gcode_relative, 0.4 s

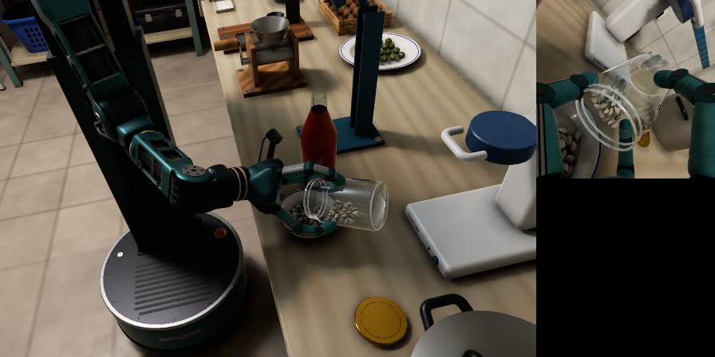R 505 433 94, 38 92 -14, 87 -30 39, 76, tips 0 -44 152, 39 22 152, -43 25 152. Camera 985 261 628, -72 10 -69, 21 98 -8

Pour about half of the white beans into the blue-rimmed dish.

G91 G1 X12.0 Y5.0 Z0.7 A-12.0 B10.0 C-6.4 S61.1
